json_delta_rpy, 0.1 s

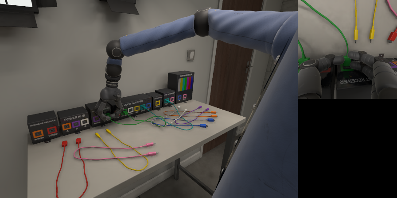R 837 -29 45, 5 16 -99, 0 99 16, 10, tips 0 -19 158, 15 9 159, -15 18 160. Base. Camera 82 250 423, 77 -55 -33, -58 -81 0

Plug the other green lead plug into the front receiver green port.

{"arm": {"position": {"x": 1.2, "y": 0.0, "z": 0.1}, "grip": 0.00, "index": {"index_x": 0.0, "index_y": -0.3, "index_z": -1.2}}, "base": {"forward": -0.3, "left": 0.0, "turn_left": 0.0}}
